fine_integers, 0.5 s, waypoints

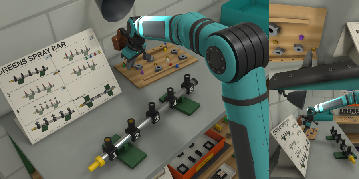R 887 -15 59, 33 12 -94, -34 94 0, 15. Base. Camera -133 446 782, 72 -33 -61, -49 -87 -10
88716,-1485,5888,-4860,27439,942,1485,0,0,0

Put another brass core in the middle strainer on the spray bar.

74947,2343,10210,-4868,27435,937,1281,-7,9,0
